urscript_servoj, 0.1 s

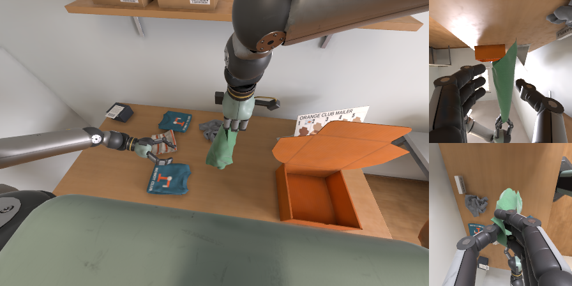R joints 131 14 -103 121 -71 21 16, 429 -13 1281, 20 -1 -98, -98 -1 -20, 0, tips 0 -4 144, 23 -1 145, 0 10 149, -23 -1 145. L joints 60 79 -100 101 -20 49 -65, 411 253 1050, 6 -92 -38, 99 1 14, 49, tips 0 34 145, 23 -33 147, 0 -33 147, -23 -33 147. Torso joints 918. Base. Head 7 57. Camera 124 12 1631, 53 7 -84, 13 -99 0
servoj([2.2883, 0.2491, -1.8039, 2.1063, -1.2345, 0.3737, 0.2851]) # right
rq_move(255) # right
set_thumb([0.000, -0.004, 0.144]) # right
set_index([0.023, -0.001, 0.145]) # right
set_middle([0.000, 0.010, 0.149]) # right
set_ring([-0.023, -0.001, 0.145]) # right
servoj([1.0439, 1.3738, -1.7391, 1.7635, -0.3457, 0.8558, -1.1289]) # left
rq_move(155) # left
set_thumb([0.000, 0.034, 0.145]) # left
set_index([0.023, -0.033, 0.147]) # left
set_middle([0.000, -0.033, 0.147]) # left
set_ring([-0.023, -0.033, 0.147]) # left
set_torso([0.918])
set_base([0.000, 0.000, 0.0000])
set_head([0.1288, 0.9992])

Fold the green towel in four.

set_thumb([0.000, 0.003, 0.140]) # right
set_index([0.023, -0.001, 0.144]) # right
set_middle([0.000, -0.002, 0.144]) # right
set_ring([-0.023, -0.001, 0.144]) # right
set_base([0.000, 0.000, -0.0004])
set_head([0.1300, 0.9983])
